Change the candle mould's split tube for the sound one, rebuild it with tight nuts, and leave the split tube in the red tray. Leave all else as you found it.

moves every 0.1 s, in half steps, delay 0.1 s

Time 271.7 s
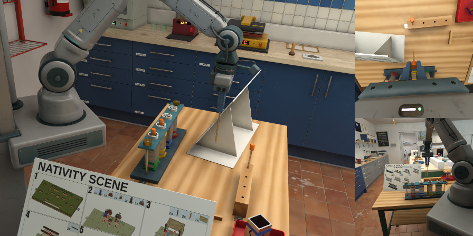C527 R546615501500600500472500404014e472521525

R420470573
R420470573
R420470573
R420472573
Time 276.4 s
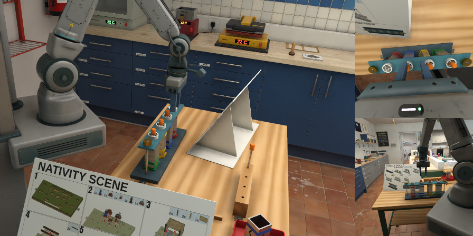C527 R515630523500600499472499404034e452510530

R569488413e550520485
R571488414501500498500e552524483
R576490419
R585492430
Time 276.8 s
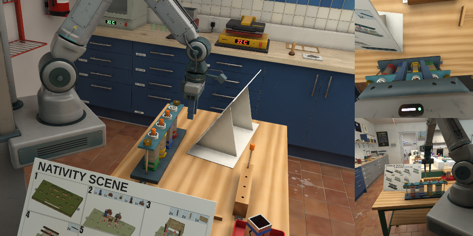C527 R531628505500600500472500404034e464516526

R594494445
R602498460
R606500469
R608502476
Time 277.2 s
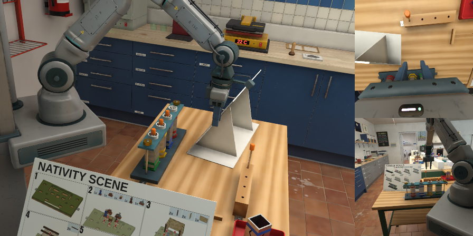C527 R552627495500600499472499404034e479527522

R606508477
R599520477
R587532478
R562532486
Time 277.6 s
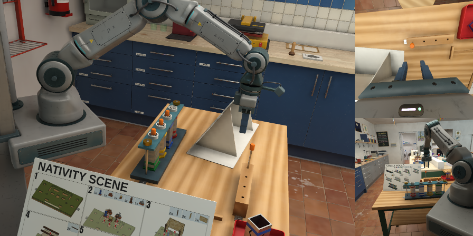C527 R571630491499600499472499404034e491539518

R538526492501500498500
R518512497
hold
R500500500
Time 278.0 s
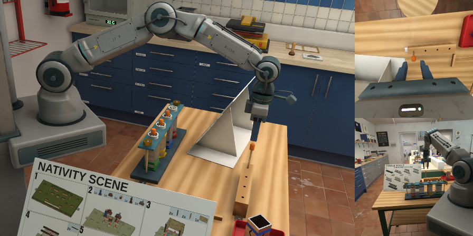C527 R578634489500600500472500404034e498550515

hold
hold
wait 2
R500522500
R499544502
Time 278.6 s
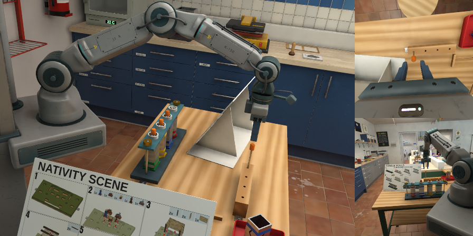C527 R578634489500600500472500404034e497549515

R499554502
R501544502
R500526500
hold
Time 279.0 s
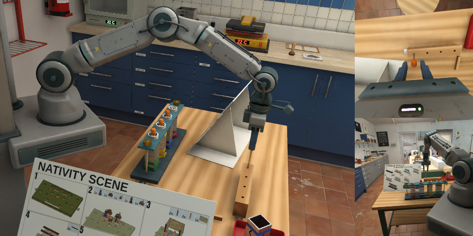C527 R578644489500600500472500404034e500553515

hold
R500500500500500500475
R500500500
hold
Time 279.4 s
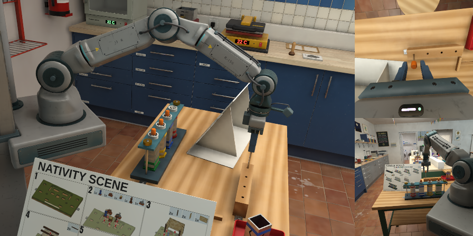C527 R578645489500600500472500404025e500554515

hold
hold
hold
R500482500500500500490
R500462500
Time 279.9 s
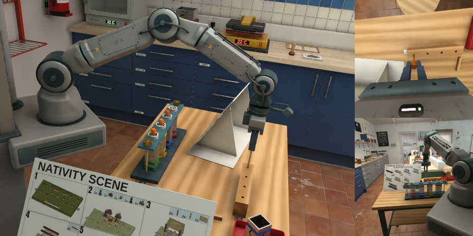C527 R578645489500600500472500404015e500554515

R500438500
R498424501
R491428504
R477440508
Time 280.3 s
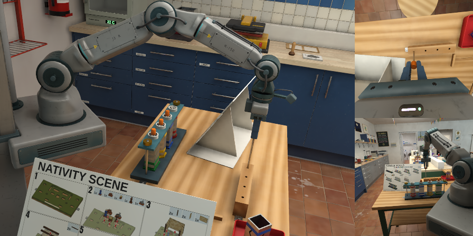C527 R578631489500600499472500404014e497549515

R450454517
R422460526e439422533
R402466531e426416536
R397470534e421420530
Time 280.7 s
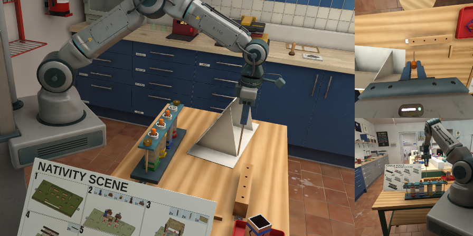C527 R566622494501600500472500404014e488536519

R398474532
R399474535
R400474539
R404472546
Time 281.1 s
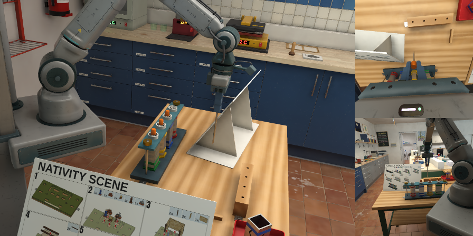C527 R544616501501600500472500404014e470520524

R419472563
R435470580501500502500
R452472593
R462474600
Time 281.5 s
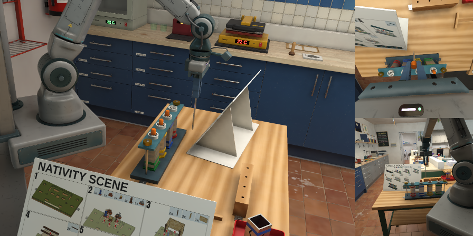C527 R528610515500600500472500404014e452510526

R466474603
R468476603
R468482603
R469488599
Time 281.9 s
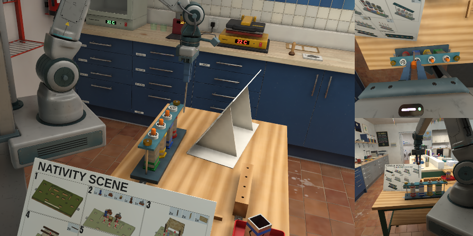C527 R521605537500600500472500404014e443507528

R473494582
R480498557
R490500528
R497498510
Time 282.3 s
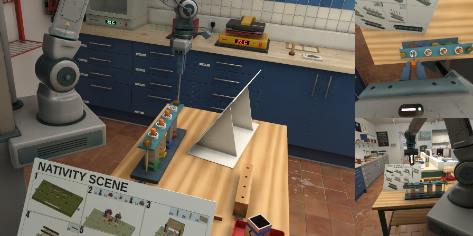C527 R516604552500600500472500404014e440506531

hold
hold
hold
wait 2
R486506505
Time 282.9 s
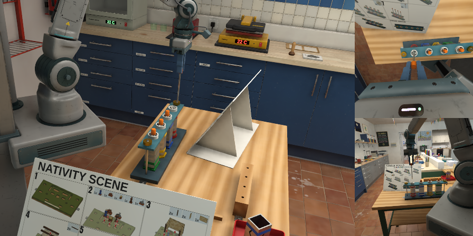C527 R516604553500600500472500404014e439506531

R475514510
R477520508
R490526506
R498530501
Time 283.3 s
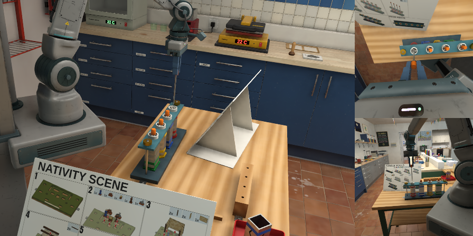C527 R512607554500600500472500404014e438506531

R500532500
R500534500
R502540501
R500558500
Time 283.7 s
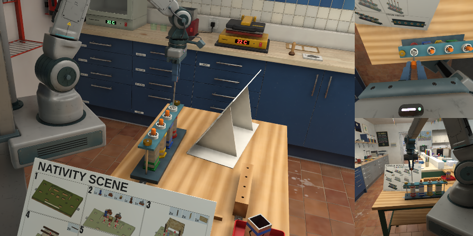C527 R512614554500600500472500404014e440507533

R500576500
R500582500
R500578500
R500560500
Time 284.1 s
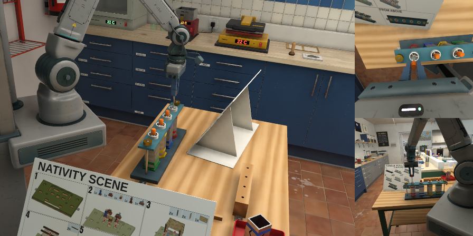C527 R512632554500600500472500404014e450512540

R501544498
R501534498
R500530500
hold
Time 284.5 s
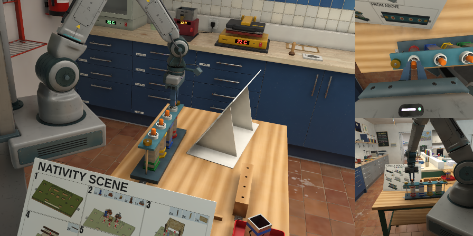C527 R512640554500600500472500404014e455515542

R500504500
hold
R500500500
R500500500500500500520
hold
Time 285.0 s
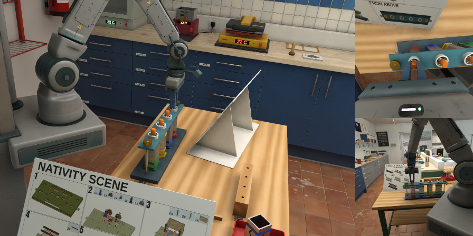C527 R512641554500600500472500404015e455515543

hold
hold
R500498500
R500482500
R501462498
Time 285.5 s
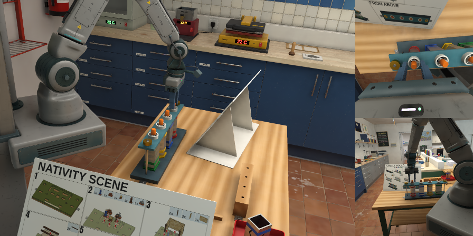C527 R512640554500600500472500404034e454515542

R498448485
R496442468500500500540
R493438448500500500540
R491436433500500500540
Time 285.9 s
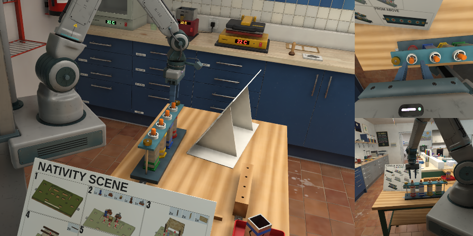C527 R511631551500600500472500404034e449511538

R489438426500500500540
R489440426499500502540
R490444429498500501540
R493448434498500499521
